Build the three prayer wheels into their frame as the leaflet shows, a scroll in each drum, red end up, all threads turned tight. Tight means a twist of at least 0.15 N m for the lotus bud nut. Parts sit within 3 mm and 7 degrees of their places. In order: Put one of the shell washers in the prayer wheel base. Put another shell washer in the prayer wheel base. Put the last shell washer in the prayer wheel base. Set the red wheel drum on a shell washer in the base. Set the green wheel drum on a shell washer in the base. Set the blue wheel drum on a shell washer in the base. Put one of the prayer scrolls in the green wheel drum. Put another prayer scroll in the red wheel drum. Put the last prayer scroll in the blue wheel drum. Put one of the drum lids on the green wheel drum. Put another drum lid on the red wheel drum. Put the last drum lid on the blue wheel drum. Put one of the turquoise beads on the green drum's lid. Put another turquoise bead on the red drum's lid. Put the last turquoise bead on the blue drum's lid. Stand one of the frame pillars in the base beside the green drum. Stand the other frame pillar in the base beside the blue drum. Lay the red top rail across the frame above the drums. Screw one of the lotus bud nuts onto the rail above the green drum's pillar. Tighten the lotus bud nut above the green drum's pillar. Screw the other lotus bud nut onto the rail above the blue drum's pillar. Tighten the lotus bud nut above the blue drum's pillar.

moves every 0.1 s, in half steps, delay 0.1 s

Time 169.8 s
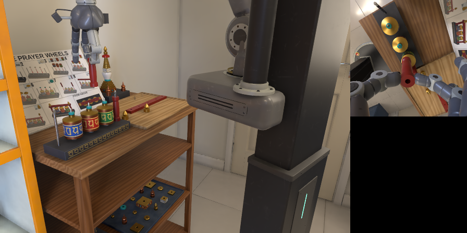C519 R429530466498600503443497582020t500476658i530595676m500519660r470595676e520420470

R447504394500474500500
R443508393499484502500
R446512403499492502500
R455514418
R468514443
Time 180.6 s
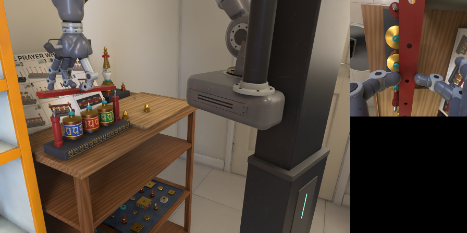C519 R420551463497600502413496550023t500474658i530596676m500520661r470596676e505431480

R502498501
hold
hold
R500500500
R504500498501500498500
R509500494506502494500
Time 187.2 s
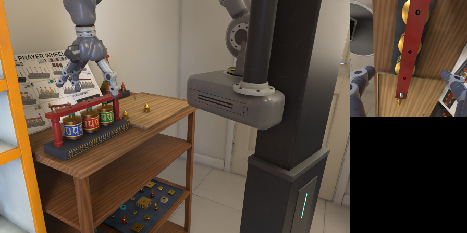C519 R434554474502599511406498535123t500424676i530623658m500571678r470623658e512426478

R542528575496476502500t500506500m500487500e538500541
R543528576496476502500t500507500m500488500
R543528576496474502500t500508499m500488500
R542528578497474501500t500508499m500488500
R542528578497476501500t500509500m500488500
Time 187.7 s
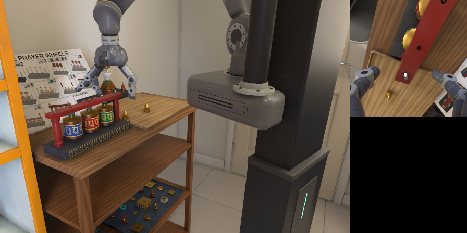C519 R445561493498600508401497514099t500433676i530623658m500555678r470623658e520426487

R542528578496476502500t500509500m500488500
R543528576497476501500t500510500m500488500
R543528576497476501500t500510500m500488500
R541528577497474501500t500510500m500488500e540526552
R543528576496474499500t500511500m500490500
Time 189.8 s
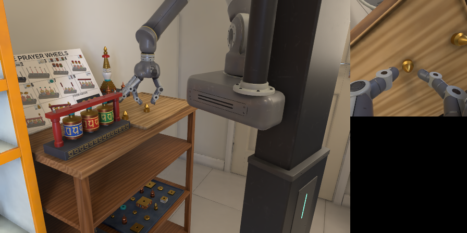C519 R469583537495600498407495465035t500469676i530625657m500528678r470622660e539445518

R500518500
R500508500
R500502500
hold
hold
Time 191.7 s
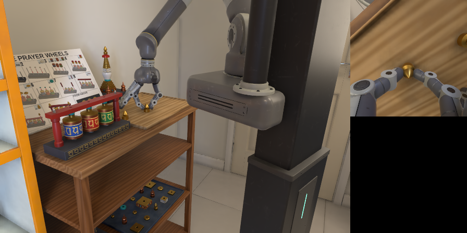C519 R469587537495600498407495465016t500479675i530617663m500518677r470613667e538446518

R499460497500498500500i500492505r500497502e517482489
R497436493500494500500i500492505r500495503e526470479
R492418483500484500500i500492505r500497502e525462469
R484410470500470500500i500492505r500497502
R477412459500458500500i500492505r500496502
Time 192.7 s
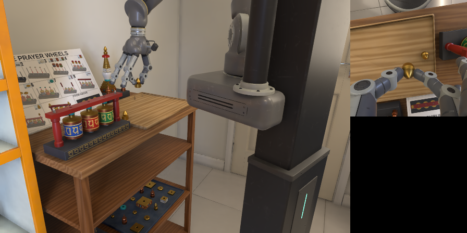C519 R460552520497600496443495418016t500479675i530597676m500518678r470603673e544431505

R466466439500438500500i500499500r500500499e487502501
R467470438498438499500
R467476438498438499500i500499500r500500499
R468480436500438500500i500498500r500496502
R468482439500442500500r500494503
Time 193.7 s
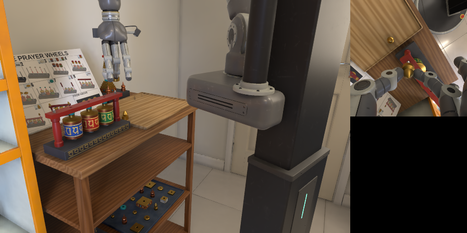C519 R445542491502600496538495408016t500479675i530594676m500518678r470596676e534433504

hold
hold
hold
R502516501
R502534501
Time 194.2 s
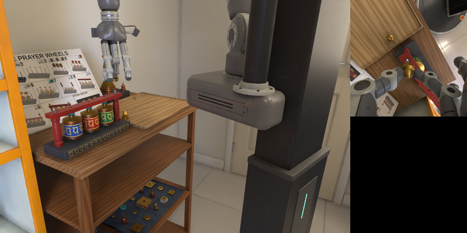C519 R445542491502600495539495408016t500479675i530594676m500518678r470596676e534433505

R500540500
R499538502500500500500e488520518
R502528501
R502518501
hold
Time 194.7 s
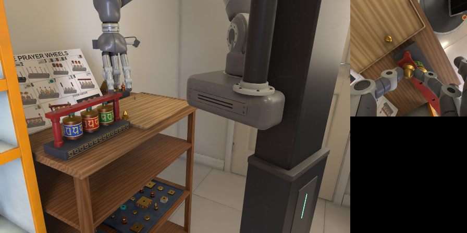C519 R445552491502600495539495408016t500479675i530594676m500518678r470596676e531438509

hold
hold
R502500501500516500500m500485494r500499500
R502500501500534500500t500511497m500484494
R503500499500556500500t500511496
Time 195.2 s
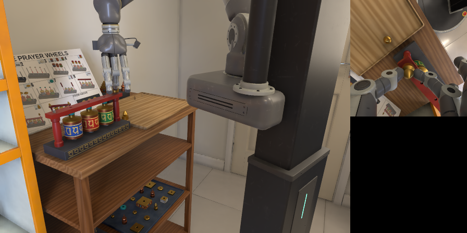C519 R445552491501600495527495404016t500479675i530594676m500518678r470595676e531437508

R503500499500576500500
R503500499500588500500
R503498499500596500500e500478474
R503500499500600500500e497474465
R503500499498600499500e484456430
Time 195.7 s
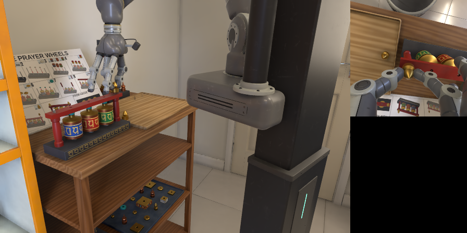C519 R445552491497600496446495416016t500480675i530594676m500518678r470595676e530430500

R501498498500600500500
R501498498502602501500
R501498498499602502500
R501498498499600502500
R500498500500598500500
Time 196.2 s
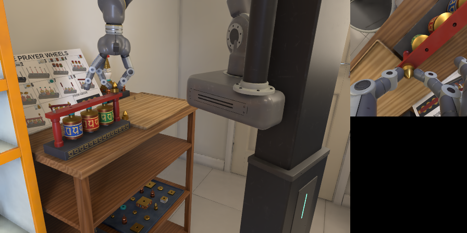C519 R445552491495600499401495488016t500479675i530594676m500518678r470595676e527423487

R500500500500598500500
R500498500500600500500
R500498500500600500500
R500500500502598501500
R500498500502598501500
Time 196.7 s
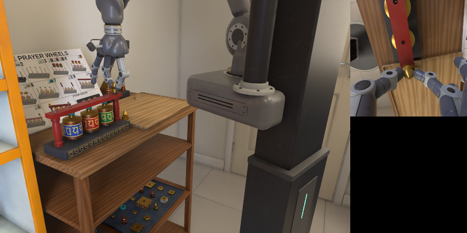C519 R445552491497600504440495580016t500479675i530594676m500518678r470595676e522420475

R499498502500600500500
R499500502500600500500
R499498502500600500500
R499498502500602500500
R501500503500604500500e487504491
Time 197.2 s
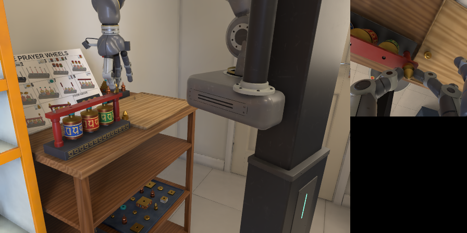C519 R445552491501600505523495597016t500479675i530594676m500518678r470595676e519420470

R501500503500608500500
R501498503501608498500
R502500501501608498500
R502500501502610501500
R502498501502610501500
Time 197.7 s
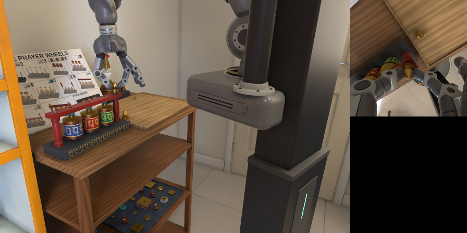C519 R445552491505600501598495518016t500479675i530594676m500518678r470595676e514421466

R502500501500596500500
R502500501500570500500
R502498501500552500500
R502500501500544500500
R502500501500528500500
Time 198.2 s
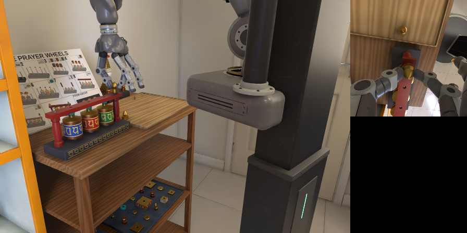C519 R445552491504600498588495452016t500479675i530594676m500518678r470595676e513421463

hold
hold
R502498501500484500500t500509497m500486494
R502500501500468500500t500504499m500494498
R502500501500450500500t500499500m500501500
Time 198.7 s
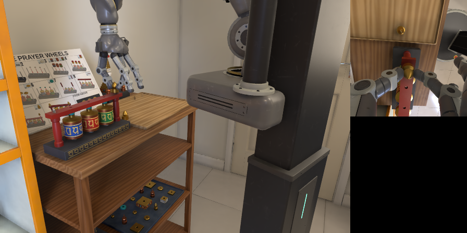C519 R445552491504600498591495459016t500479676i530594676m500518678r470595676e513421463

R502500501500430500500t500498500m500502500
R502500501500410500500t500497500m500503500
R501500498500396500500t500497500m500503500
R501500498501390498500i500502499r500502499
R500500500501390498500
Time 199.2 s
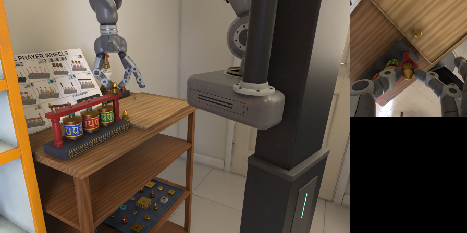C519 R445552491505600503590495544024t500475676i530594676m500522678r470595676e515420466

R500500500500392500500
R500500500498394499500i500510495m500501500r500510495
R500498500498396499500i500515492r500514493
R500500500500398500500i500518490r500515491
R502500501500398500500i500517489r500515490
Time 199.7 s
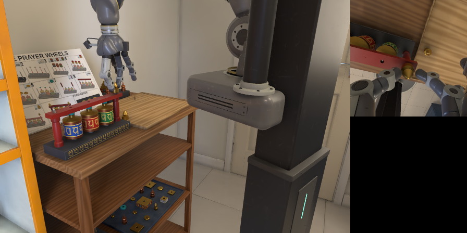C519 R445552491501600505509495599026t500474676i530609668m500523678r470609669e518420469

R502500501500398500500i500513491r500514490
R500500500498400499500i500509493r500511492
R501500498498402499500i500505496r500506495
R500500500500402500500i500503497e517504528
R500500500500402500500r500501499
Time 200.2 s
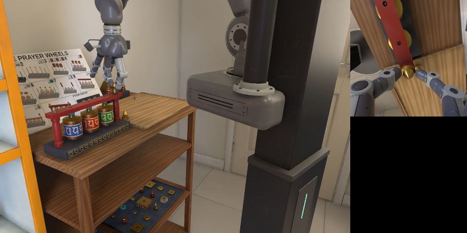C519 R445552491497600504429495571026t500474676i530623658m500524678r470623659e521420473

R501500503498402499500r500503497
R500500500498402499500i500501499
R500500500500404500500
R500500500500404500500r500504496
R500500500500402500500
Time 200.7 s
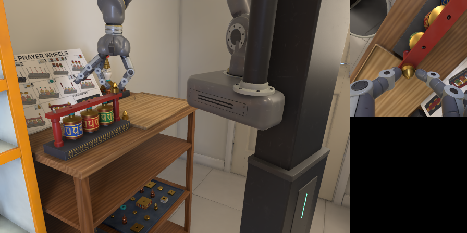C519 R445552491495600499404495474026t500474676i530624657m500524678r470622659e526422483

R499500502498402499500
R502500501498402499500e508520546
R500500500500400500500
R500500500500398500500e507526548
R500502500500398500500
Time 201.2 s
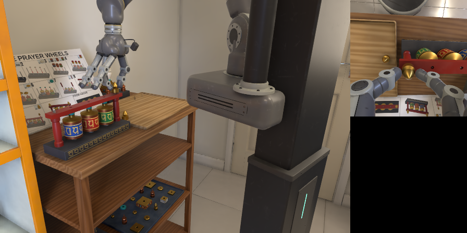C519 R445552491498600495467495406026t500474676i530624657m500524678r470622659e528428495

R499502502500398500500
R500500500500398500500e500528536
R498500499500406500500
R500500500500420500500
R500500500500446500500
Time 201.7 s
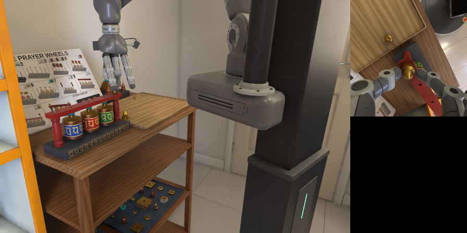C519 R445552491502600495555495417026t500474676i530624657m500524678r470622659e529434504

R501500498501478498500
hold
hold
Rt500501500m500499500r500503498
R500500500500504500500t500505500m500495500
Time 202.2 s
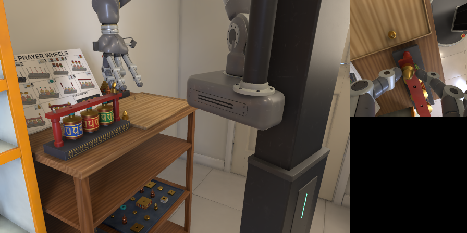C519 R445552491503600496563495422026t500474676i530624657m500524678r470622659e528435504

R500500500500506500500
R500500500500510500500t500505500m500495500
R500500500500516500500t500500499m500495500
R500500500500540500500t500503499m500497499
R501500498500564500500t500507497i500496504m500490496r500496504
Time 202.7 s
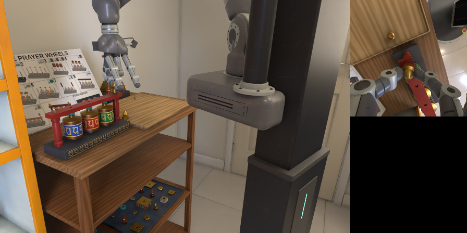C519 R445552491503600496547495412019t500477676i530624657m500519679r470625657e528433502

R501500498500584500500t500512496i500493506m500484493r500493506e492464447
R500500500499598502500t500513496i500493506m500483493r500493506e487456432
R500498500502602501500i500492506r500492506
R500498500500602500500i500492506r500492506
R500498500499602502500i500492506r500492506
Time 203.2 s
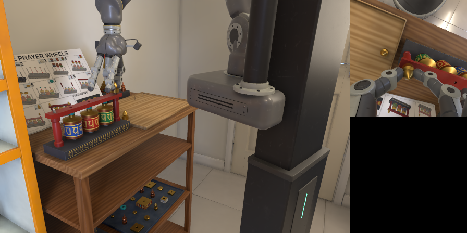C519 R445553491498600495459495409016t500479676i530615665m500518678r470615665e526425489

R500498500500600500500t500511496i500492505m500483493r500492505
R500498500500600500500i500492505r500492505
R500498500500600500500i500492505r500492505
R500498500502598501500i500492505r500492505
R499498502502598501500
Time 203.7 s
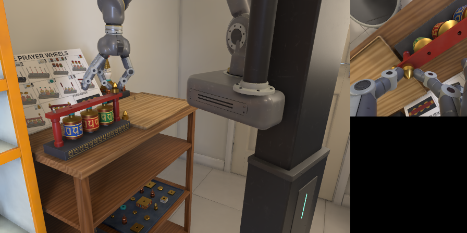C519 R445553491495600499402495482016t500479676i530603673m500518678r470603673e524421479

R499498502500598500500
R499498502500598500500
R499498502500598500500
R499498502502598501500
R501498503502598501500
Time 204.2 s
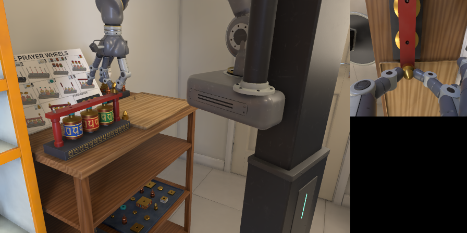C519 R445553491497600503428495570016t500479676i530599675m500518678r470599675e520419471

R502498501500598500500
R502498501500600500500
R502498501500600500500e489502488
R502498501502600501500
R502498501500602500500
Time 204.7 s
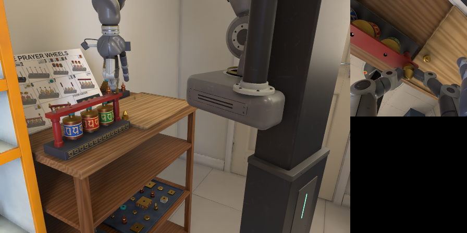C519 R445553491500600505507495600016t500479676i530599675m500518678r470599675e517419467

R502498501500604500500
R502498501500606500500
R502498501501608498500
R502498501501608498500
R502498501500610500500
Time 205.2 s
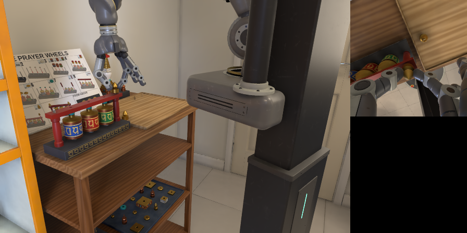C519 R445553491505600502593495536016t500479676i530599675m500518678r470599675e513420462

R503498499500610500500
R501498498500604500500
R501498498500590500500e497500493
R501498498500564500500
R500498500500528500500
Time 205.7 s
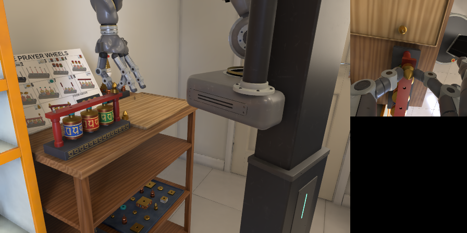C519 R445553491504600497587495451016t500479676i530599675m500518678r470599675e511421460

R500498500501506498500
hold
hold
R501498498500484500500t500506498m500490497
R501498498500466500500t500501500m500499500
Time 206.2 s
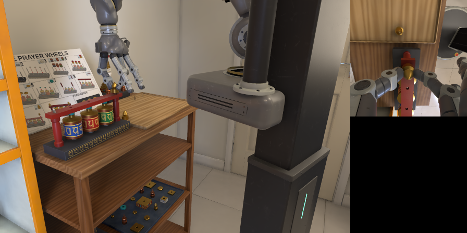C519 R445553491505600498586495449016t500479676i530599675m500518678r470599675e511421459

R500498500500448500500t500499500m500501500
R500500500500430500500t500497500m500503500
R501500498500410500500t500496500m500504500
R503500499500396500500
R502500501500392500500
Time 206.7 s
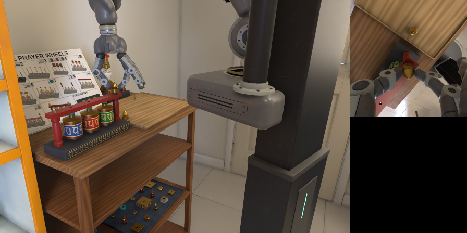C519 R445553491505600502597495524025t500475676i530599675m500522678r470599675e512420461

R500500500498392499500i500512492r500512492
R500500500498392499500i500515491r500518488
R500500500500394500500i500516490m500501500r500519487
R500498500500396500500i500514490r500514489e518496519
R502498501500396500500i500507494r500509493
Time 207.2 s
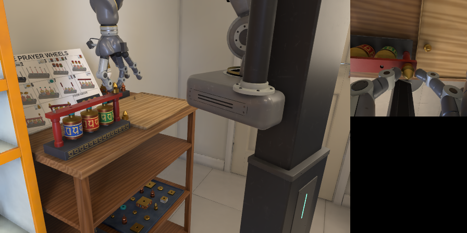C519 R445553491502600505538494592026t500474676i530616665m500524679r470617663e515420464

R502500501500400500500i500505496
R500500500498402499500i500505496r500503498
R500500500498402499500
R500502500500404500500i500504496
R500500500500404500500r500501499
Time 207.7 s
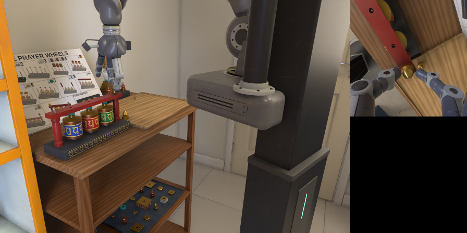C519 R445553491497600505438494578027t500474676i530623659m500524679r470623658e520419470

R500500500498402499500i500502498
R502500501498402499500
R502500501500402500500r500502498
R500498500500402500500e513508535
R500500500500404500500
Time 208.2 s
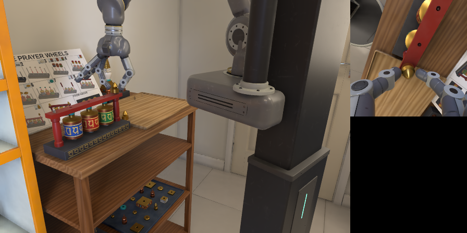C519 R445553491495600500400495494027t500474676i530625657m500524679r470623659e524420478

R501502503498404499500
R500500500498402499500
R500500500500400500500
R500500500500400500500
R500500500500400500500
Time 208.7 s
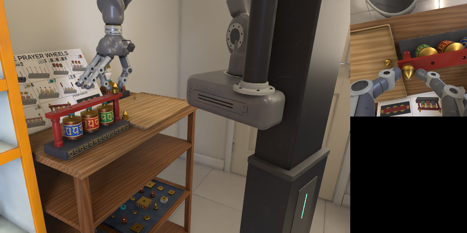C519 R445553491497600496440495421027t500474676i530625657m500524679r470623659e525423485

R499500502500398500500
R500500500500398500500
R500500500500398500500
R500500500500406500500
R500500500501418498500e500520529
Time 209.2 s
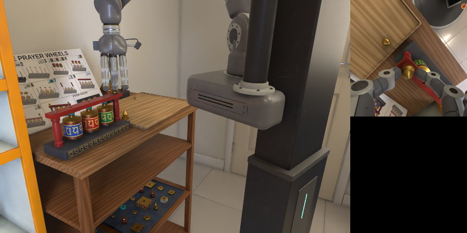C519 R445553491502600495540495409027t500474676i530625657m500524679r470623659e527429496

R500500500501442498500
R500500500500474500500
hold
hold
hold
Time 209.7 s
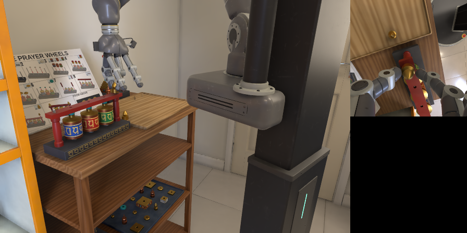C519 R445553491503600496563495423027t500474676i530625657m500524679r470623659e527431499

R500500500500504500500t500506500m500494500r500502498
R498500499500506500500
R498500499500510500500m500494500
R500500500500518500500t500501499m500497499
R501500498500540500500t500505498i500498502m500492497r500502498
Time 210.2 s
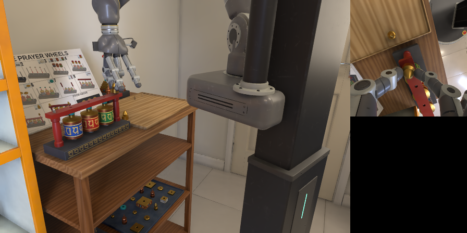C519 R445553491503600496556495417019t500477676i530625657m500520679r470622660e527431499

R501502498500564500500t500509496i500493506m500485494r500498501
R500500500500584500500t500513495m500481492r500494505
R500500500500598500500i500492506r500492506
R500500500500602500500t500512496i500492506r500494505
R500498500500602500500i500492506m500483493r500496503
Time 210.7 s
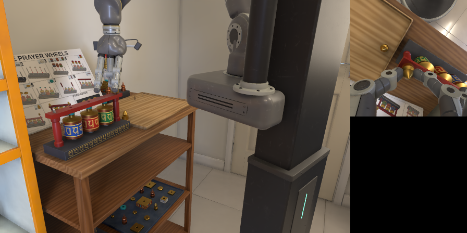C519 R445553491499600495478495403016t500478675i530616664m500518678r470611668e526426491

R500498500499602502500i500492505r500498501
R500500500499600502500i500492505r500498501
R500500500500600500500i500492505
R500498500500598500500i500492505r500496502
R500498500500598500500i500492505r500495503
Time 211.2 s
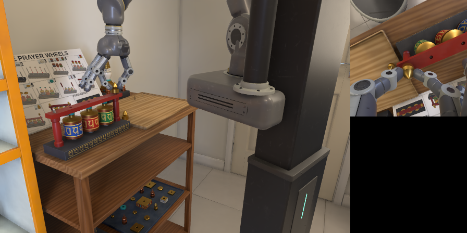C519 R445553491496600498411495455016t500478676i530605671m500518678r470608670e525422483

R500500500500598500500
R500500500500598500500i500496502r500495503
R500498500502598501500
R500498500502598501500
R498500499500600500500
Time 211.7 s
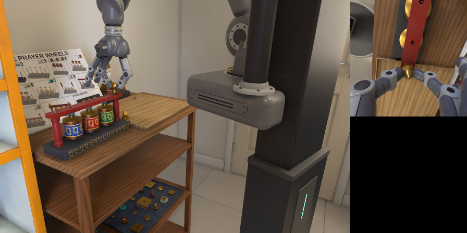C519 R445553491496600503416495555016t500478676i530597676m500518678r470601674e521419472

R500500500500598500500i500499500
R500498500500598500500e490500486
R500498500500598500500
R500500500500600500500i500498501
R500500500502600501500
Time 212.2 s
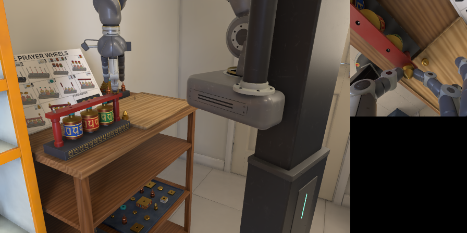C519 R445553491500600505497495600016t500478676i530596676m500518678r470601674e517420467

R500498500502602501500
R499498502500604500500
R499500502500606500500
R500500500500608500500
R500498500500608500500
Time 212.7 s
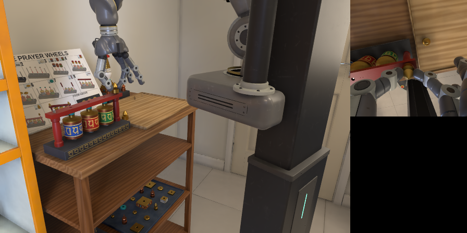C519 R445553491504600502583495555016t500478676i530594677m500518678r470601674e513420463

R499500502500608500500
R500500500500610500500
R500498500501606498500
R502500501501590498500e496502495
R502500501500562500500
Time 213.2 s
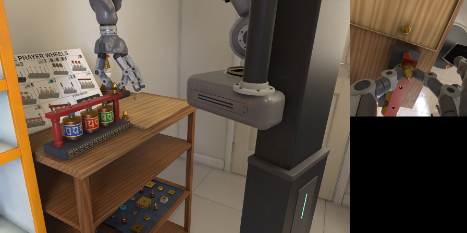C519 R445553491505600498592495460016t500479676i530594677m500518678r470601674e511421460

R502498501500530500500
hold
hold
hold
hold
R500500500500484500500t500506498m500490497
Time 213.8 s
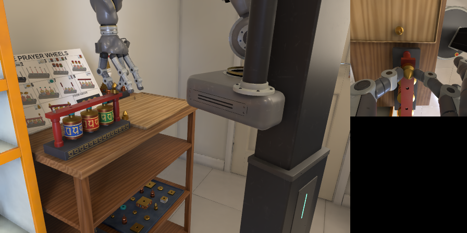C519 R445553491505600497585495448016t500479676i530594677m500518678r470601674e511421460

R500500500500466500500t500501500m500499500
R502498501500448500500t500498500m500501500
R500500500500432500500t500497500m500502500
R500500500500410500500t500496499m500503499
R501500498500394500500t500497500
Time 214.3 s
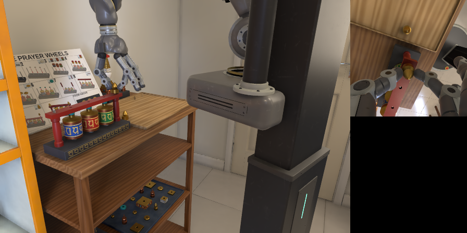C519 R445553491505600499599495484020t500477676i530594677m500520678r470601674e511421461

R501500498500392500500i500502499m500503500r500502499
R500500500500392500500i500516491r500512492
R500500500500394500500i500517491r500518488
R500500500500394500500i500517490r500517488
R500498500498394499500i500516489r500513490
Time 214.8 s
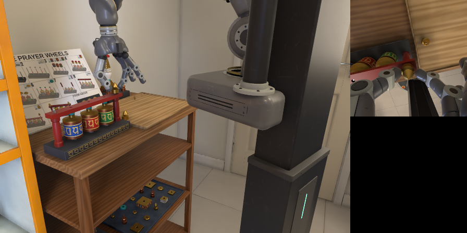C519 R445553491503600505556495583026t500474676i530609669m500523678r470614666e515420464

R502500501498396499500i500513490r500507494
R502500501500400500500i500509492r500505496
R500500500500402500500i500504496e516498523
R500500500500402500500i500504497
R502500501500404500500
